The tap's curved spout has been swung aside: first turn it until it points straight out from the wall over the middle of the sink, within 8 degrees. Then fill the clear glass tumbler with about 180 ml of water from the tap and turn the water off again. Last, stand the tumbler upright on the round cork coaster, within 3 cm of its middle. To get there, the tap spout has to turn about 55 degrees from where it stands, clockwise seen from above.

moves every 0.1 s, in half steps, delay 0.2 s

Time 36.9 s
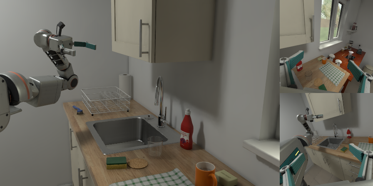C514 R373558451544515588589508454144e338632382 L438527567588519456454511412144e394579649

hold
R500504500e488502486 L500504500
R500516500e465506463 L500516500e500516500
R500534500e446518442 L502534499e500532500
R502554499e433530434 L502554499e505552497
R503570498e427542436 L503570498e513570494
R503572498501500502500e437546446 L504574499501500502500e513572494
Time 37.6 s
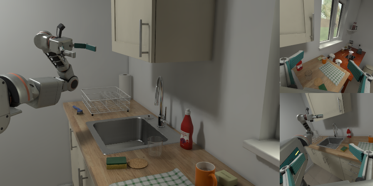C514 R374563451544515588589507454144e331634376 L438531567588519456454511412144e394583649

R503568498e450544454 L506568498e513566494
R502560499e464542462 L504562499e509558496
R502556499e474540465 L503556498e508554497
R502556499e476538465 L502558499e509554496
R502554499e481536465 L502554499e509552496
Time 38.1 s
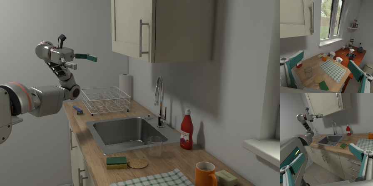C514 R374576450544515588588508454144e322642367 L438544567588519456454511412144e397596648

R500554500e479534461 L500554500e512554497
R498548501e483526458 L498546501e509546499
R497534502e485512457 L495534503e503534501
R495516503e485498464 L492516503499500498500
Re489492476
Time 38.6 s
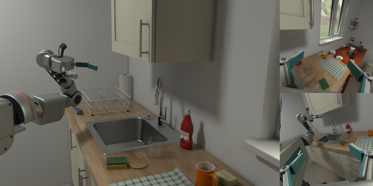C514 R374585450544516588588508454144e318648359 L438554567588519456454511412144e398606647

hold
hold
R502504499
hold
hold
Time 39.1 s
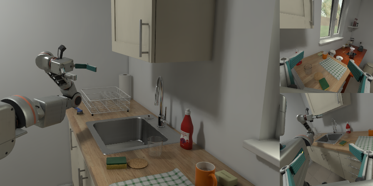C514 R373586451544515588588508454144e317646356 L437555567588518456454511412144e398607647

L513506505499496503496
L531512513499490506487
L560522527500478510500
L585532539500470514481
L608542548500460517500
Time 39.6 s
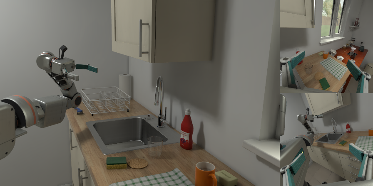C514 R374586451544515588588508454144e316647356 L441556568589520460457509410131e398607647

R500500500 L618546553499456520490
L623550556497454521500
L623550559496452519492
L617552561497452517500
L609554564497450514495
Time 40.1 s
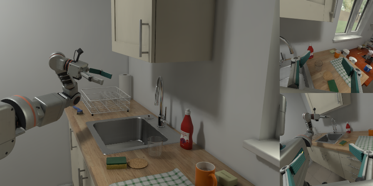C514 R373586451544515588588508454144e316647356 L463564578593532484482504402102e396602648

L596556566496450512500
L588558568495448511495
L583558569494448509500
L582558570496448508494
L581558569495450506500e502410472
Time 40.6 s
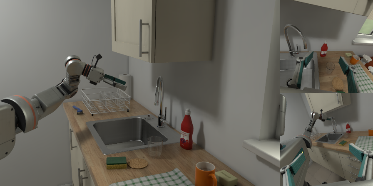C514 R373586451544515588588508454144e316647356 L482575590590541514515501401092e393589648

L579558570495450506495e506396459
L578558568495450506500e513388448
L578558568496448508495e524386433
L578558568496448508500e537392419
L578558568494450509495e550406410
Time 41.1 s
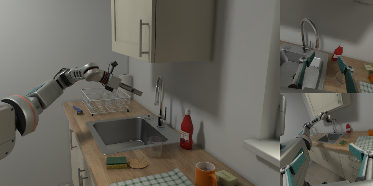C514 R373586451544515588588508454144e316647356 L498586604578547542547499412076e394570641

L576556565495452506500e563432411
L570550561495454506500
L558542550495462503500
L544532536495472503500
L526520521
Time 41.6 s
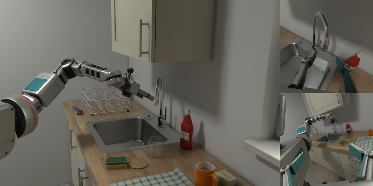C514 R373586451544515588588508454144e316647356 L512597616558552562573500432071e405557624

L512508511498492501497
L505504504500498500500
hold
hold
hold
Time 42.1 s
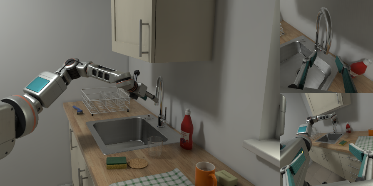C514 R374586451544515588588508454144e316647356 L515599619554553566577500437068e409557621

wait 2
L506502508
L514506520500500500497
L529514539
L540520552500500500494
L548524564
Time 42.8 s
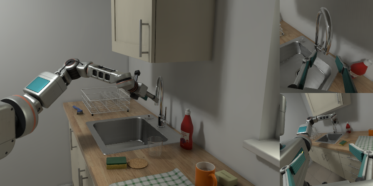C514 R373586451544515588589508454144e316647356 L516599620554553566577500437068e409557621

L549522566
L542518558
L532514546
L520510530
hold
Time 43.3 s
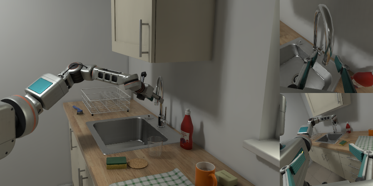C514 R374586451544515588588508454144e316647356 L526604632553553566578500437062e413563622

hold
L500500500500500500460
L500500500500498500460
L500500500500498500460
L500500500500500500460
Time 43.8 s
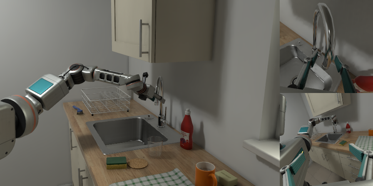C514 R373586451544515588588508454144e316647356 L527604634554553566577500437056e414564622

L500500500500500500477
hold
L498500501
L488500503500502500500
L472500509500506500500
L445498523500510500500
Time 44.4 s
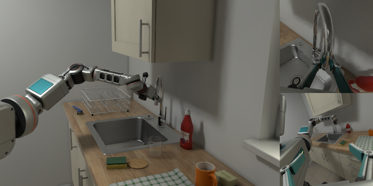C514 R374586451544515588589508454144e316647356 L527604634553553566578500437021e413564622

R498500501499500498500 L423498536500514500500e415518582
L415498546500516500500e402530591
L416498550500516500500e401530582
L422498553501516502500e401520568
L428498558501516502500e396496549
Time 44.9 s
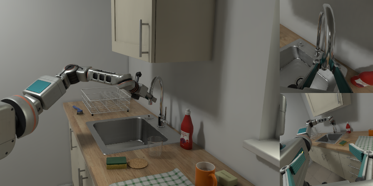C514 R374586451544515588589508454144e317647356 L515604639560553560571499430021e398569638

L429498566501516502500e388476535
L428498576500516500500e382474529
L430498586500518500500
L440500582498516501500
L454500568498512501500
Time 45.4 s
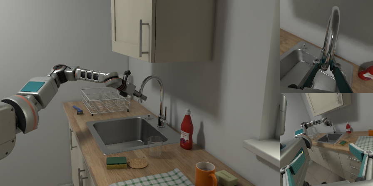C514 R374586451544515588589507454144e317647356 L502604651567552553562500421021e377567647

L472500544
L483500521
R499500498
hold
hold
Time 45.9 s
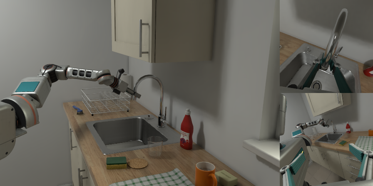C514 R374586451544515588589508454144e317647356 L496604662571553547556500417021e367568649

hold
L496500498498500501536
hold
hold
hold
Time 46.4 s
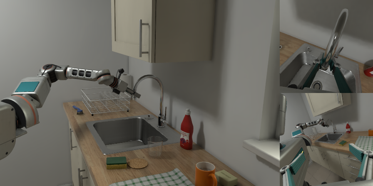C514 R374586451544515588589507454144e317647356 L495605662571553547556500417025e367568649

L501502497500498500504
L493502493
L480500485500500500507
L460502469
L437506451499504503506
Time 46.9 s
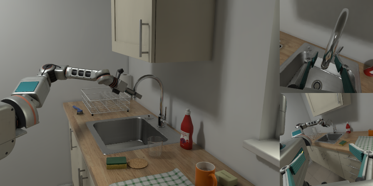C514 R374586451544515588589507454144e317647356 L494604661570553547556500417068e366568649

L427516429497506507500
L428526411496512512506
L451536396494516519500
L480540385493520522506
L512540376492524524500
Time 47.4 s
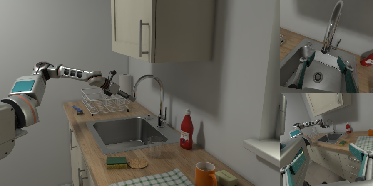C514 R373586451544515588589507454144e317647356 L482608648570557543552501414080e357564648

L535536370491524526505
L549534370491526526500
L555532368491526526506
L558530369491526526500
L557530367491526526505
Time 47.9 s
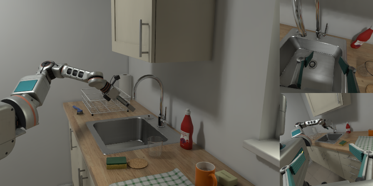C514 R373586451544515588589507454144e317647356 L486614626566568531539504408095e367563647

L558530369490526524500
L558530369490526524506
L558530369490526524500
L558528369490526524505
L556528370490526521500
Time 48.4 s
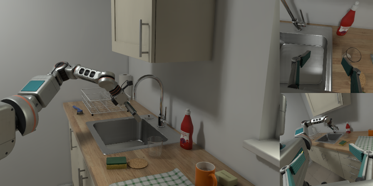C514 R373586451545516588588507454144e317646356 L497620601557581517523504403108e389564640

L554526374490524521500
L546522394491520518500
L536516418492516513500
L523510448495512506500
L512504472
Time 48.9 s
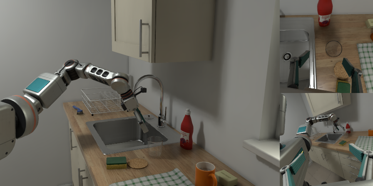C514 R374586450545516588588507454144e317646356 L507625576544590504507501400114e410559622

hold
hold
hold
hold
hold
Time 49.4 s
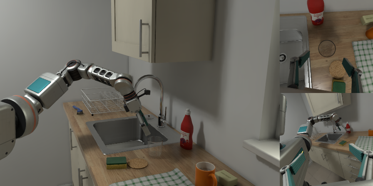C514 R373586451544515588589507454144e316647356 L509626573544590501503500400114e412559620

hold
L506512501
L513528501
L524554503
L536576502
L543590502
L546596503500500500500
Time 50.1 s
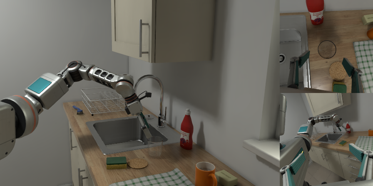C514 R373586451544515588589507454144e317647356 L511630573544590501503500400114e413560619

L541590503
L537578504
L528560502
L520540501
L512524499
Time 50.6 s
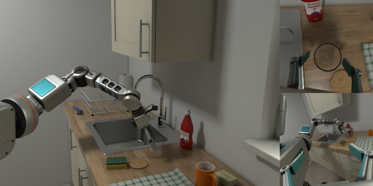C514 R374586451544516588589507454144e317647356 L520648573543590502504500400114e422567615

hold
hold
L500502500500500500460
L500500500500500500460
L500500500500500500460
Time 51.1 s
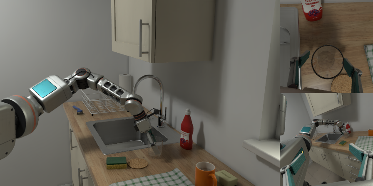C514 R373586451544515588589507454144e317647356 L521651573543590502503500400114e423569614

hold
L500500500500500500460
L500500500500500500460
L500500500500500500490
L500500500500500500490
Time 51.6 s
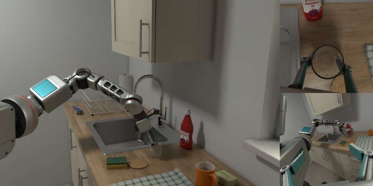C514 R373586451544515588589507454144e317647356 L521651573543590502503500400075e423569614

L498498501500500500490
L497488502
L491472504
L482446505
L475428505
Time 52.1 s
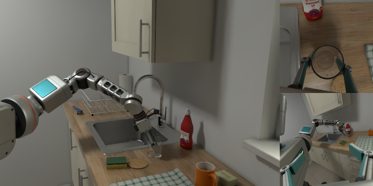C514 R374586451544515588589507454144e317647356 L521651574543590501503500400074e423568614

L475426505
L479440505e477480513
L486462505e487490509
hold
hold
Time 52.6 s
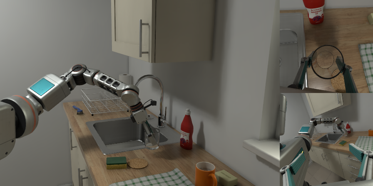C514 R373586451544515588589507454144e317647356 L517639574544590501503500400074e418564617

hold
hold
L495498513500494500500
L487498531500488500500
L477500562500476500500
L466502589500466500500
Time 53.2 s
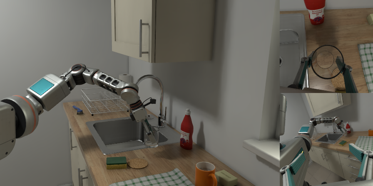C514 R374586451544515588589507454144e317647356 L516638576543590502505500400074e417564618

L457504611500458500500
L452506625500454500500
L449508631501450502500
L449508634501448502500e453516551
L450510633501448502500
